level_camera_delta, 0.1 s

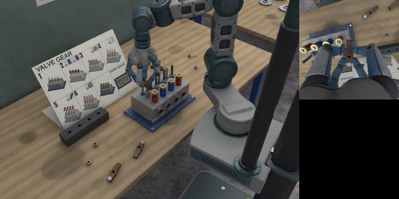R -32 778 992, -1 100 0, -98 -1 20, 29, tips 0 -24 157, 25 0 157, 0 24 157, -23 0 157. Base. Camera 996, -1 67 75, 100 1 0

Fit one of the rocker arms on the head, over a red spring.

R514495521500481499485t500505498i493500497m500491496r509500496 B500500500
